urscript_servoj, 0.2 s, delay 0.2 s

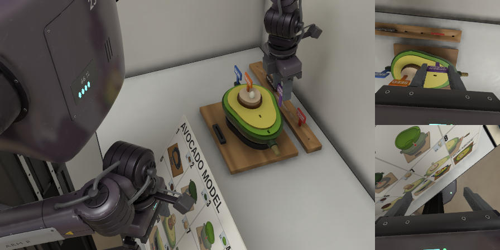R joints -31 8 -27 133 -55 -102 81, 213 -57 198, 9 0 -100, 0 -100 0, 110. L joints 14 82 -38 104 -66 -18 141, 372 442 183, 8 6 -99, 59 -81 -1, 43. Torso joints 857. Base. Camera 448 -454 955, -25 66 -71, 95 31 -5
servoj([-0.5447, 0.1381, -0.4768, 2.3161, -0.9639, -1.7816, 1.4199]) # right
rq_move(0) # right
servoj([0.2504, 1.4247, -0.6606, 1.8197, -1.1459, -0.3203, 2.4523]) # left
rq_move(156) # left
set_torso([0.857])
set_base([0.000, 0.000, 0.0000])

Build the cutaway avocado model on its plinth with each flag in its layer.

servoj([-0.5433, 0.1382, -0.4793, 2.3154, -0.9640, -1.7826, 1.4222]) # right
servoj([0.2636, 1.3127, -0.6806, 1.9244, -1.2195, -0.4603, 2.5939]) # left
rq_move(177) # left
set_base([0.000, 0.000, 0.0001])
